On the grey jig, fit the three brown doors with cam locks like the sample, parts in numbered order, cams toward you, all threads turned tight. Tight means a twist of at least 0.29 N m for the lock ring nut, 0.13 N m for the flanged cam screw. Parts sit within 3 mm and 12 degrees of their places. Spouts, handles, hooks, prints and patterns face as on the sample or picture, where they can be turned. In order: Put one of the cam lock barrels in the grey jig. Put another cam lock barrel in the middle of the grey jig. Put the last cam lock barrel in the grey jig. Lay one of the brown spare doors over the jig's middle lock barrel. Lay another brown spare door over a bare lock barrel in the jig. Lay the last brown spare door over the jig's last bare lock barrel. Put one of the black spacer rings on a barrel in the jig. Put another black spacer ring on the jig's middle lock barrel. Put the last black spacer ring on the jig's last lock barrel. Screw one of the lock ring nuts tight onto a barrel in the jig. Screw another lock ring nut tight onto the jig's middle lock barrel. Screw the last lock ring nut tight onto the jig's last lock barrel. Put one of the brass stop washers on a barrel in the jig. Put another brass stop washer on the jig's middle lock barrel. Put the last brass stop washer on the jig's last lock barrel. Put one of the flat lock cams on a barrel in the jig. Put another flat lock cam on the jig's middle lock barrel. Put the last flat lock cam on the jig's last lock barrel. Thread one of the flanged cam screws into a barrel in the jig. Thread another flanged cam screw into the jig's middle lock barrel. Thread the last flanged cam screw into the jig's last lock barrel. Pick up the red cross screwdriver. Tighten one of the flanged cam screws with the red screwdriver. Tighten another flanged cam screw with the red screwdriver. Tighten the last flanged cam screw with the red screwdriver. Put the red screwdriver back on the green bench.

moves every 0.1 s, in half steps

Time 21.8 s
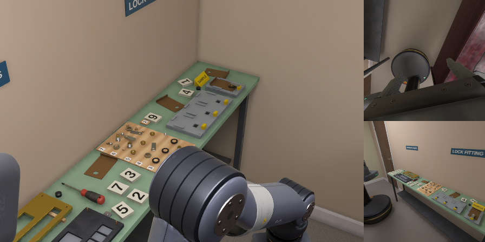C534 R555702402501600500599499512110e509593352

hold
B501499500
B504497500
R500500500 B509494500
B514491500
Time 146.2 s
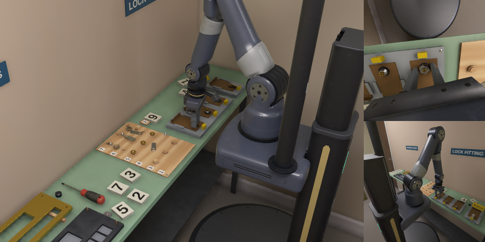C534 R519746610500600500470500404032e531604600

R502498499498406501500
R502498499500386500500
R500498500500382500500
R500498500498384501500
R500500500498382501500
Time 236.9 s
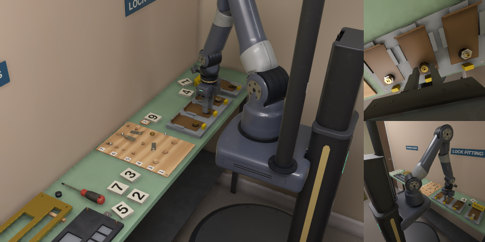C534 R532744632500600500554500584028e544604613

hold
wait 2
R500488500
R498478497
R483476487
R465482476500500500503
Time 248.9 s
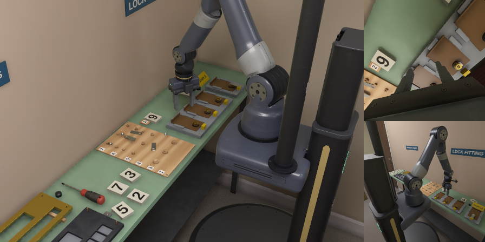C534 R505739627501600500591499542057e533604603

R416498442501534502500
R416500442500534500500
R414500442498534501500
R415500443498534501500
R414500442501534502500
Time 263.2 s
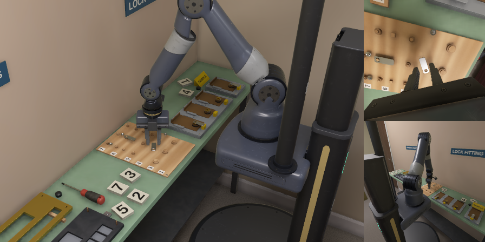C534 R480746577500600500600500501028e514610574

hold
hold
R501502502
R501504502
R503506500
R503508500
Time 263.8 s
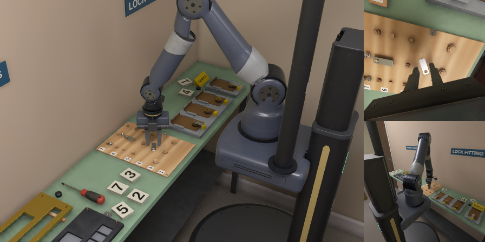C534 R480747577500600500600500501028e513610574

R503508500
R500508500
R500508500
R501508502
R503506500
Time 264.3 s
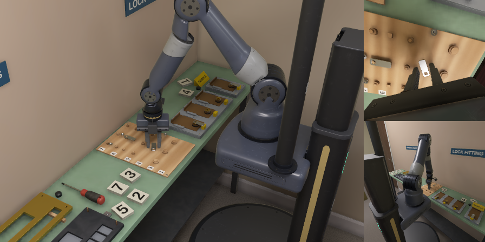C534 R480749578500600500600500501028e511612574

R503506500
R501498502
R503498500
hold
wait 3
R500500500500500500472
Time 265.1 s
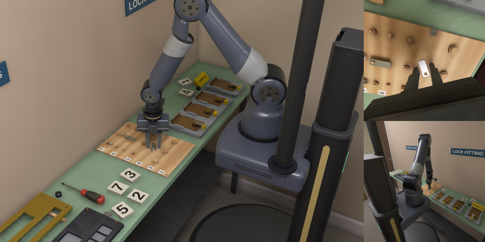C534 R480749578500600500600500501028e511612574

hold
hold
hold
hold
hold
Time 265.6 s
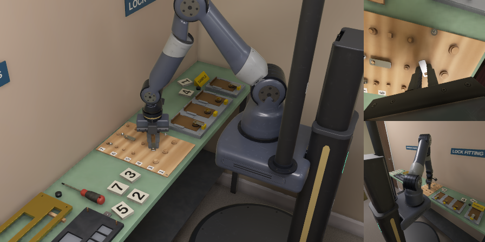C534 R480749577500600500600500501015e511612574

R503486500
R504472502498502501500
R511460509498514501500
R522458521500528500500
R538464536502546499500
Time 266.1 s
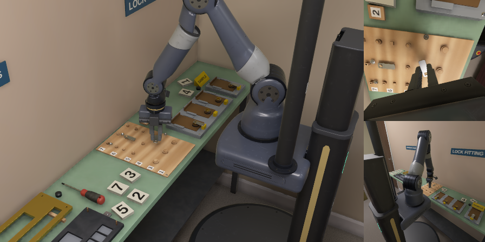C534 R483741580500600500599500487015e517607575

R553476550500560500500
R566486564500570500500
R573494571502576499500
R576498571502578499500
R577500573502580499500
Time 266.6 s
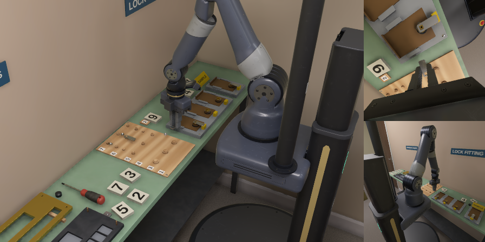C534 R502739598500600499568500426015e528601586

R577500573502580499500
R574498572502578499500
R576498571502580499500
R574500572502580499500
R572502569502580499500
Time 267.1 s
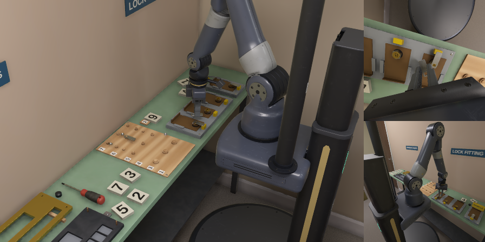C534 R522739618500600499498499400015e539600599

R566502564502576499500
R557502555502566499500
R544504544502554499500
R529510531502540499500
R517512517500524500500
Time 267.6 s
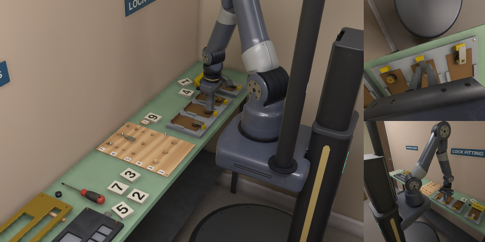C534 R534741630500600500449500414015e547601609

R507508507500512500500
hold
R500500500
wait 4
R499500498
hold
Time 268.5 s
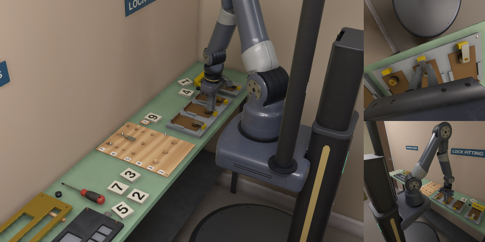C534 R535741630500600500446500416015e547602610

hold
hold
R500500497501500494500
R499502498504500485500
R498502501505500479500
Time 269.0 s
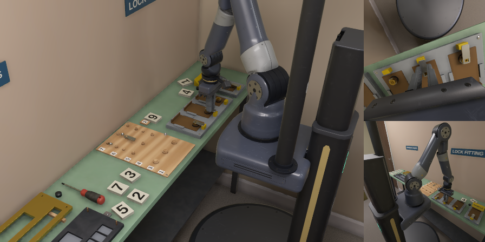C534 R534742630507600502446505416015e545602610

hold
R500498500502500496500
hold
R502500499500500500500
hold
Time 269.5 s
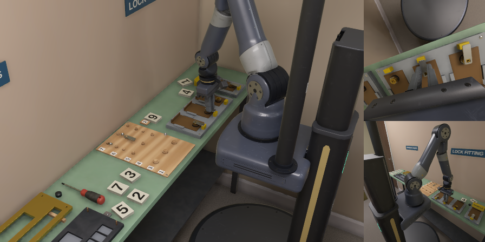C534 R534742630511599503447508416015e543603609

hold
R500498500498500501500
R501498502489502505500
R501500504480502510500
R501500504477502512500
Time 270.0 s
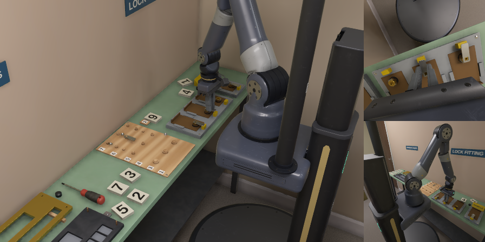C534 R535742631506600492446497416015e545603611

R500502503484502509500
R500506500492500503500
R500504497497500500500
R502502496
R503502493504500502500
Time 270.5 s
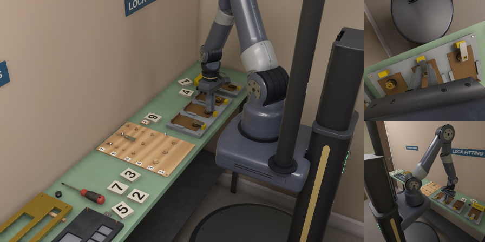C534 R534742631503599487445491417015e546604614

R503502493510500503500
R501504494515500504500
R502504496518500504500
R500504497514500502500
R500504500506500501500
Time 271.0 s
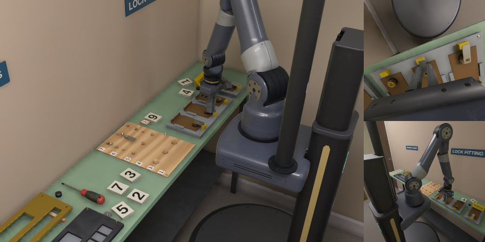C534 R535743630500600500445500416015e546603612

hold
R501502502
hold
hold
R500500500500500500500
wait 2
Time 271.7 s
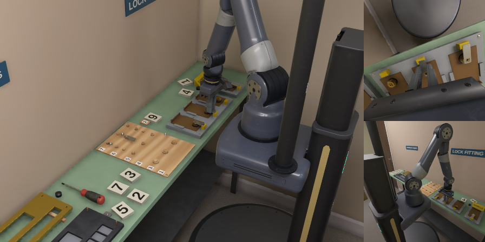C534 R535743630500600499445500416015e546603612

hold
R500500500500500500510
hold
hold
hold
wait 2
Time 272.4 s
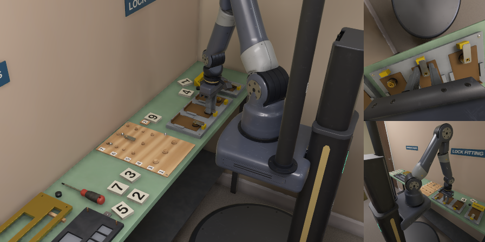C534 R535743630500600499445500416025e546603612

R500490500
R497482500501498502500
R486482491501486502500
R470486482500470500503
R455490476500452500500
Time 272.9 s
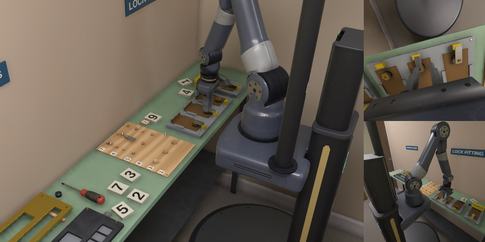C534 R530740628500600500459500409028e546601608

R445494471500438500500
R437496464500426500500
R432498463498420501500
R430500461498418501500
R430500461498418501500
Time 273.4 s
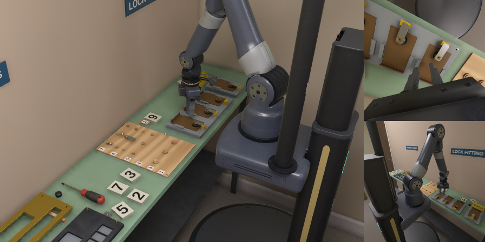C534 R512739618501600500529500404028e536601600

R429500460498416501500
R428500461498414501500
R429500463500416503500
R429498463500416503500
R430498461498416501500
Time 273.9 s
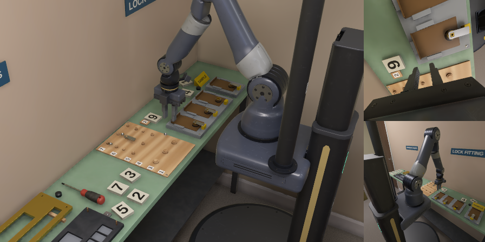C534 R492739607500600500589500455028e526604592

R430500461500416500500
R429500463498418501500
R429500463498416501500
R429500463498414501500
R430500461500416500500
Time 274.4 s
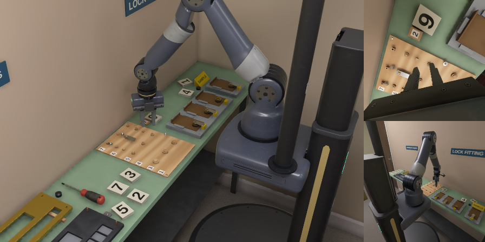C534 R472739597500600500595500532028e517609585

R432502463498416501500
R438506466498418501500
R450512472498426501500
R463514480500442500500
R477516489501460502500
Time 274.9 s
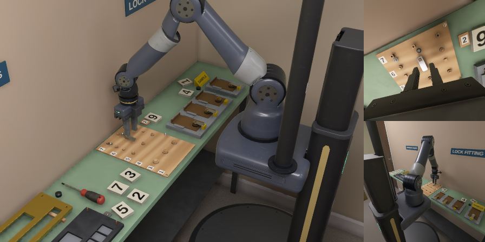C534 R458742589500600501556499583028e509615579

R491518494500474503500
R499510498498486501500
hold
hold
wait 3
R504498502
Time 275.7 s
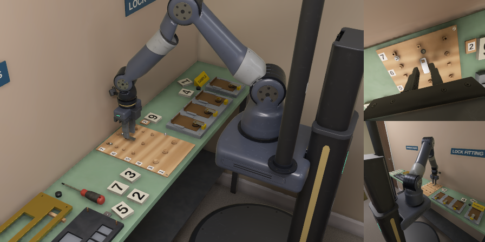C534 R458744588500600500548500588028e507617579

hold
hold
hold
R501508502
R501516502
R501516502
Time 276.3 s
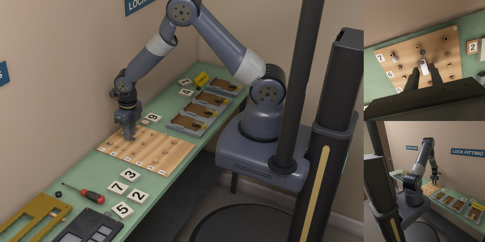C534 R458746589500600500548500588028e506618580

R501512502
hold
hold
R502498499500500500472
hold
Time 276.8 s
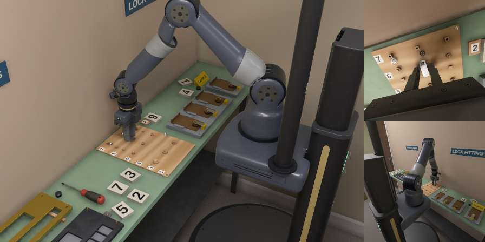C534 R458748589500600500548500588022e505620580

hold
R501498502
hold
hold
hold
R503486500
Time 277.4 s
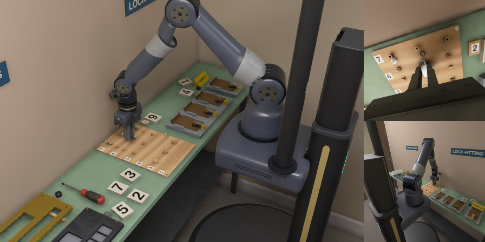C534 R458748589500600500548500588015e505620580

R504472502
R514462509
R528462519
R548470532
R563482543
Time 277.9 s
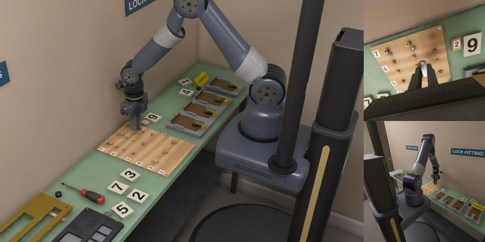C534 R465739594500600500548500588015e512613581

R576492554500502500500
R584496558
R588498560
R585498560
R586498561500502500500
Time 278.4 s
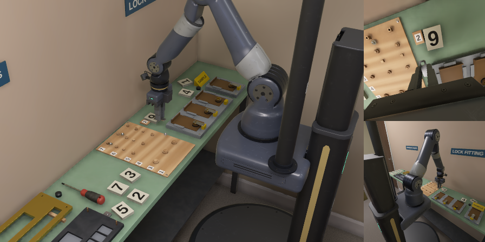C534 R487739610500600500549500587015e522606591

R586498561
R586498561
R585500560
R584500558
R585500560
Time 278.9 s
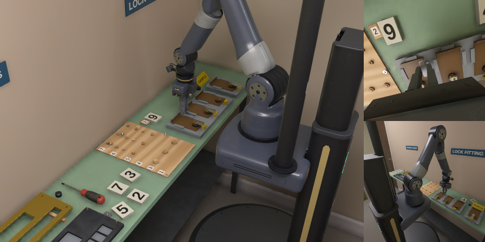C534 R510739626499600500550501587015e534603602

R585500560
R585498560502502499500
R584498558
R583500561
R579500559500502500500
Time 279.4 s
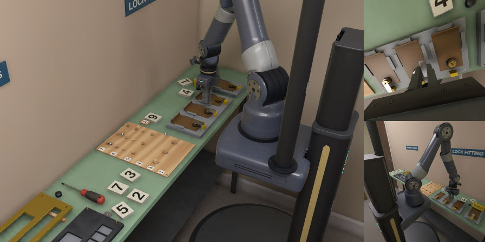C534 R533739643499600500550500586015e548602612

R573500553
R564502545
R550506535
R533510525
R519512513
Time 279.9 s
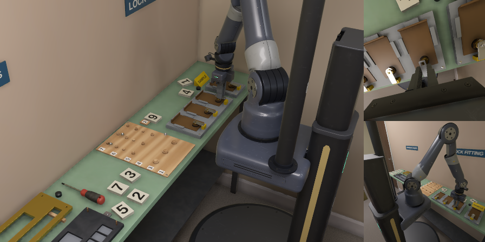C534 R547740653500600500551500586015e557604619

R509506506
hold
R500500500
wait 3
R499500498
R496500498
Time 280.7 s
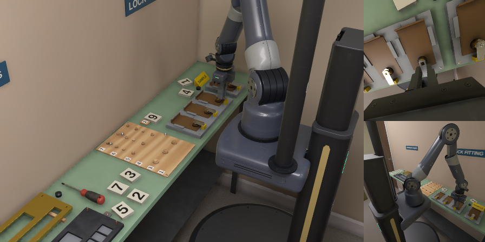C534 R547741653500600500551500586015e558605621

hold
hold
hold
R502500499503502493500
R500502497504504482500
R499504496506502478500
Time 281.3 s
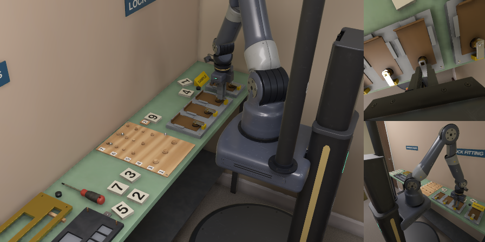C534 R547742653506600502552496585015e555606620

R499504498506500484500
R503504500
R504502502
R506502501500500503500
R504502499497500507500
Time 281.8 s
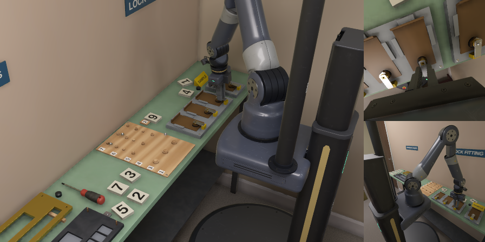C534 R547742653512599504552490585015e552606620

R504502499495500514500
R504504499494500519500
R503504500494500516500
hold
R499502498500500503500
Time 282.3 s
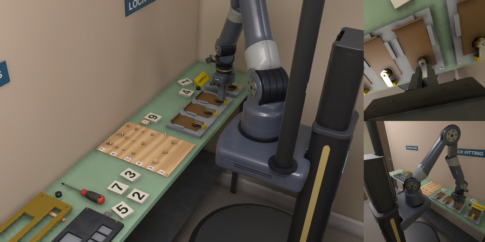C534 R548743653500600500552500585015e557606622

hold
hold
hold
R499502498500500500510
hold
hold
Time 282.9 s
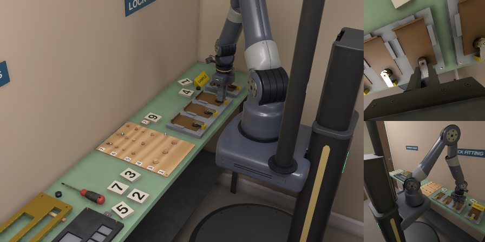C534 R547743653500600500552500585024e557606622

hold
hold
hold
R499486498500494500500
R495476494500488500493
R480478480500486500500
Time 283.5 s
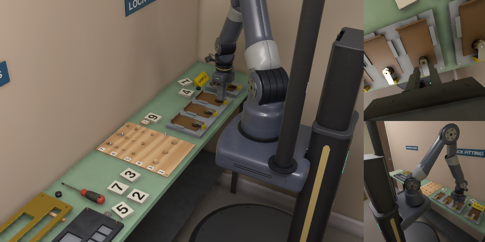C534 R547741652500600500549500587019e557605620

R466486463500484500500
R452492451500484500500
R442496440500484500500
R432498433500484500500
R429498428500484500500
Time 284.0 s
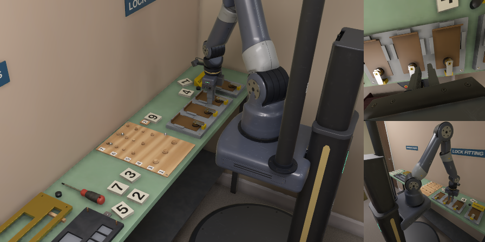C534 R533739639500600501535499594018e549602611

R426500425498484501500
R425500423498484501500
R426500428498484501500
R425500426500484500500
R425500426500484500500
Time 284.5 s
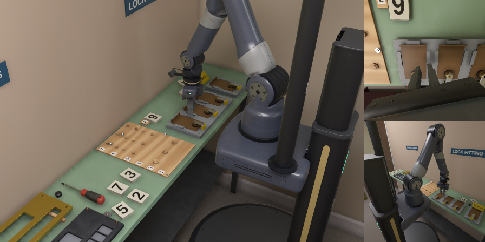C534 R513739618501600501521499598018e535601599

R425500426500484503500
R429502428498486501500
R436504435498486501500
R444510447498484501500
R456516456498484501500
